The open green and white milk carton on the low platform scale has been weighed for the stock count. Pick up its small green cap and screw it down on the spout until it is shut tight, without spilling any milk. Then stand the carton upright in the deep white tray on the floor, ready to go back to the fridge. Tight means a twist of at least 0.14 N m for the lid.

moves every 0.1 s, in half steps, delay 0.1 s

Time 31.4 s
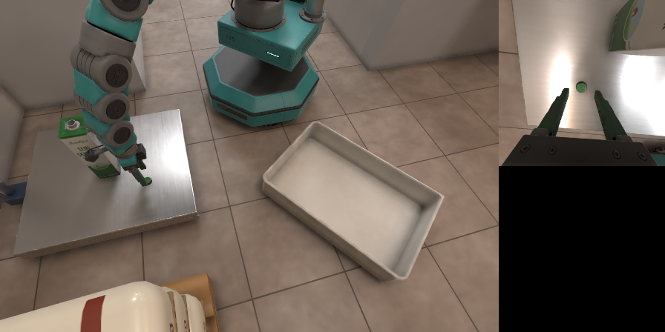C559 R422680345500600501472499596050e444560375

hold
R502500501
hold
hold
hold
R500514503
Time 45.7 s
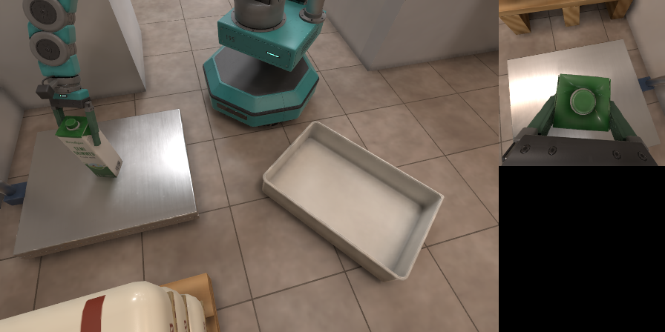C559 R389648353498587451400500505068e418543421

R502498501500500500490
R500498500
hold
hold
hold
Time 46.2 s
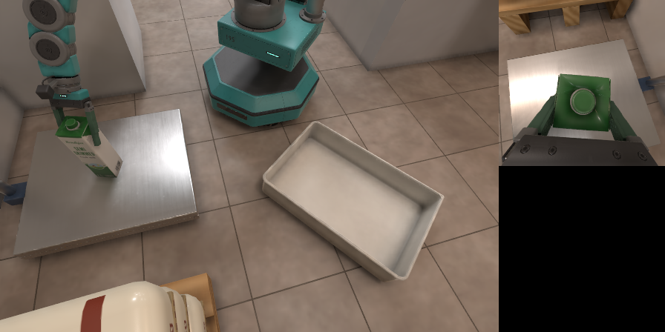C559 R389648353498587451400500505068e418543420

hold
R502488501
R503474500
R510452497500498500500
R524438495499496502500
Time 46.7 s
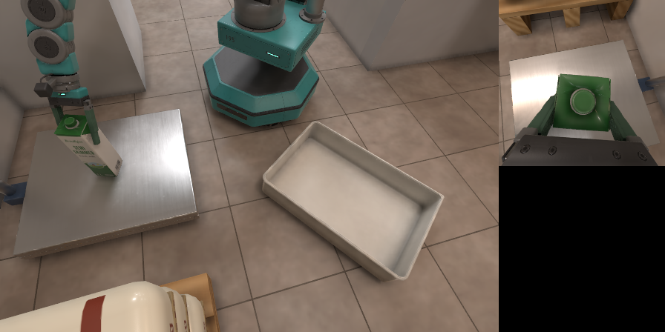C559 R389645353498587451400501505068e418542421

R556436492499490502500
R584448487500486500500
R600464482501484498500
R606478481501482498500
R611486480501480498500
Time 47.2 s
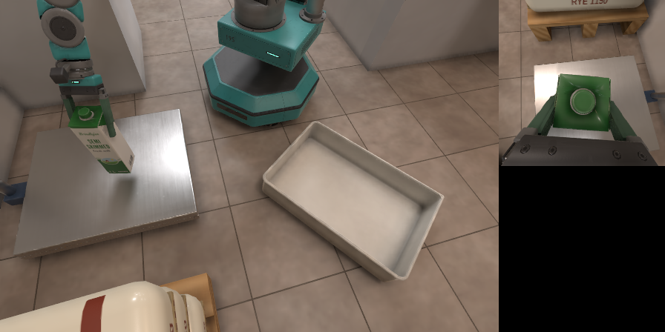C559 R409634349502587451400500494068e424528422

R609486481501480498500
R609490481503480500500
R609494481503482500500
R611494480501482498500
R607492479501480498500
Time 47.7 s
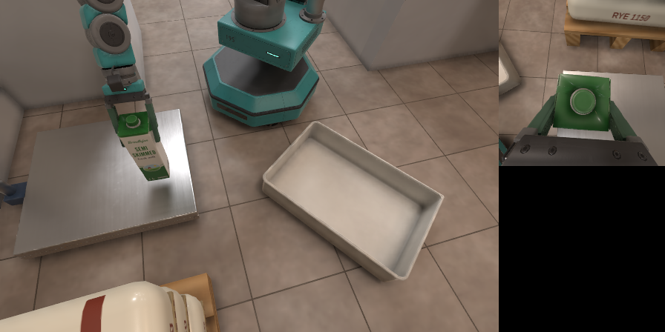C559 R439633343511587452403500477068e435523414

R609492481500480500500
R610492482500482500500
R607492482500482500500
R609494483501480498500
R612496483501480498500
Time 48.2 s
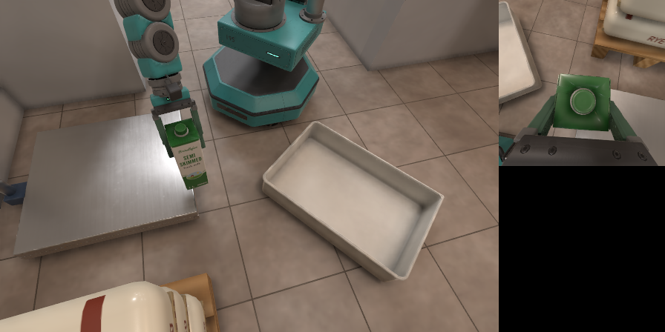C559 R468632337519587454408499461067e449520404

R609494483501482498500
R609494483500482500500
R609494483500482500500
R608494485500482500500
R606492484500482500500
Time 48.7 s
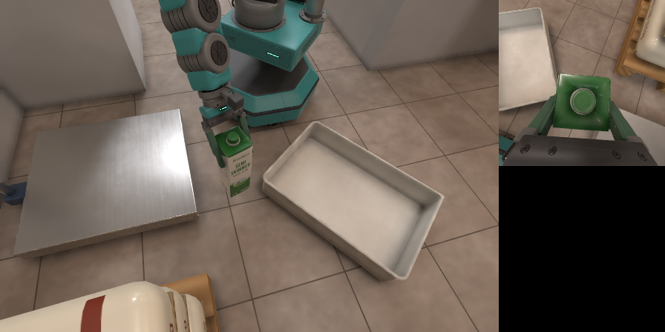C559 R499632332527587459416501446067e465520392

R607494482499482502500
R607494482499482502500
R608494485500482500500
R608492485500482500500
R609494486497484500500e575510466
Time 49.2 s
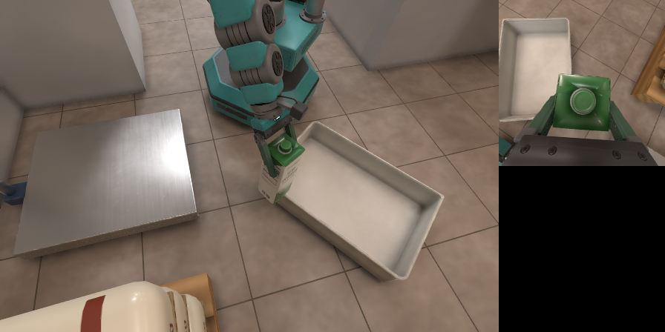C559 R528632327533587465427501432067e485519381

R610494489498484499500e575510469
R608494488500482500500e581508468
R606492484497482500500e584508470
R609492486497482500500e586508474
R610492489498482499500
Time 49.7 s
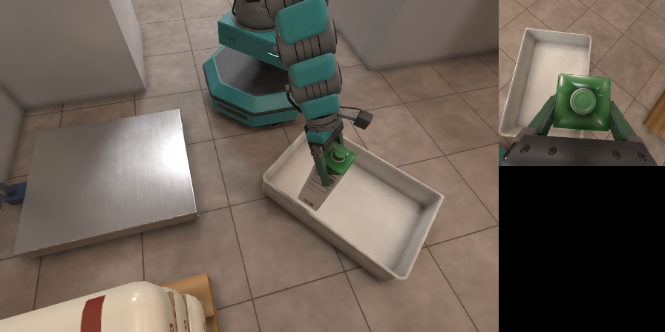C559 R558633323539587470439501421067e506521372

R609492486497484500500
R607496489497484500500
R608498488497482500500
R608502485496482499500
R603520489497484498500
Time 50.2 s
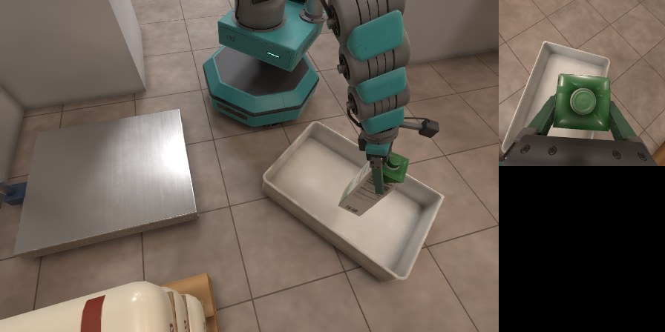C559 R588634319543588478453501412067e529525367

R589538491498486499500
R559548491497492500500
R530554497497496500500
R510538500
R501522498
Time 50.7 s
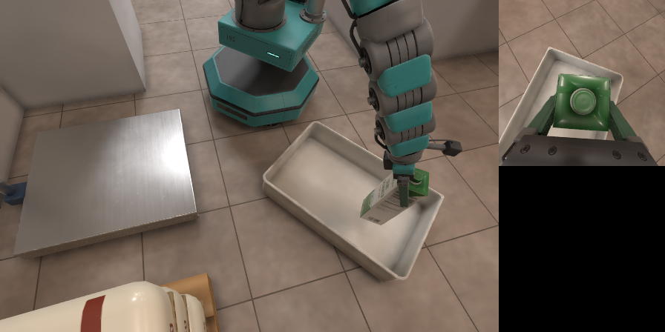C559 R605647318545587481461500408067e546539362

R497508498
hold
hold
hold
hold
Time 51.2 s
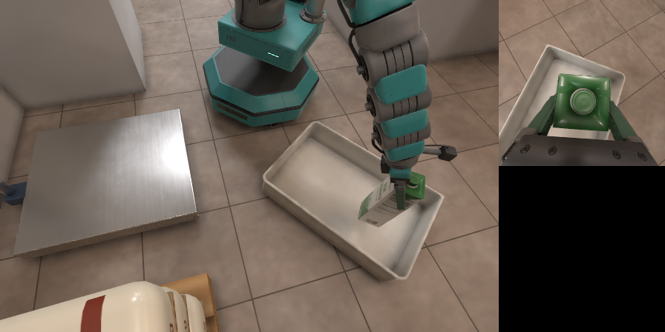C559 R605650317545587481461500408067e547542362

hold
R499492502
hold
hold
hold
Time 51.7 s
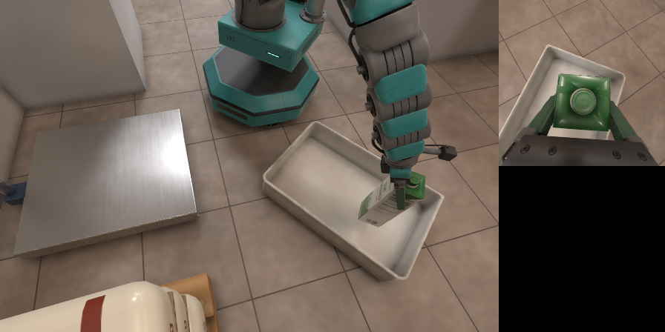C559 R605650317545587481461500408067e547542362

R499504502
R499518502
R499532502
R500540500
R500544503
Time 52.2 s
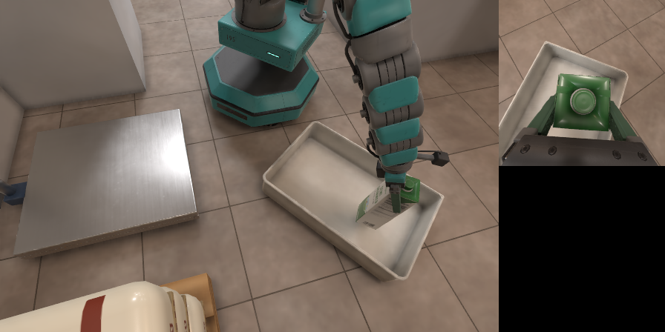C559 R605658317545587481461500408067e548549361

R498542503e513550509
R497530500e513540509
R497518498e513526502
R499510502e510516497
R500504500e509508494
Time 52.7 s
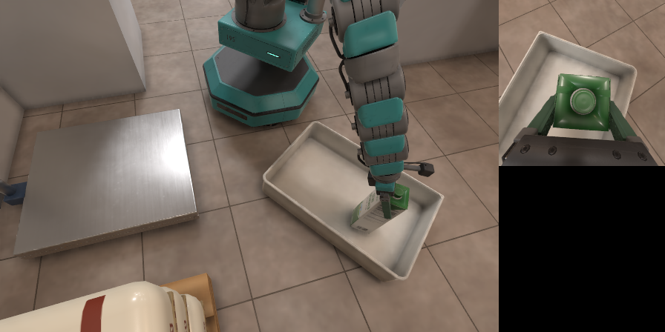C559 R605667317545587481461500408067e550558363

R498500499e505504496
Re505506496
hold
hold
R500502500499500502512
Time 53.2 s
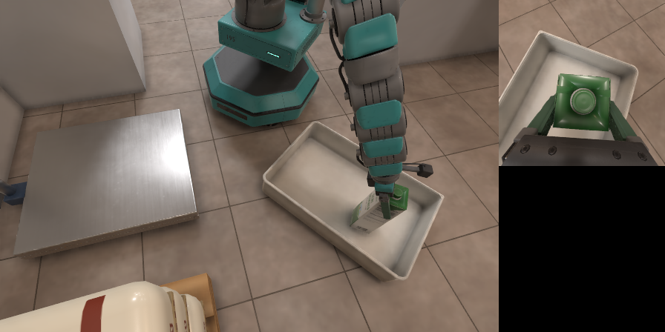C559 R605667317545587481461500408067e550558362

R500502500
hold
hold
hold
hold
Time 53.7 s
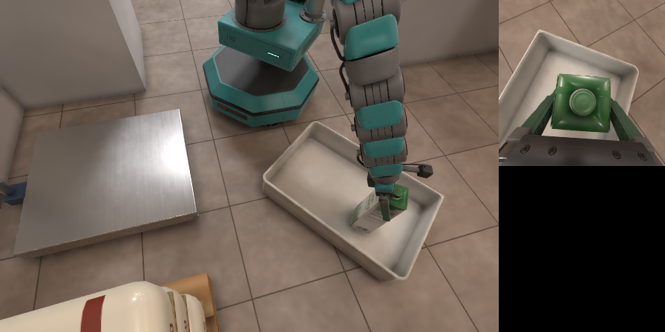C559 R605668317545587481461500408079e551559362

R496490502
R489474504
R480454510
R471432516501500498500
R463416517
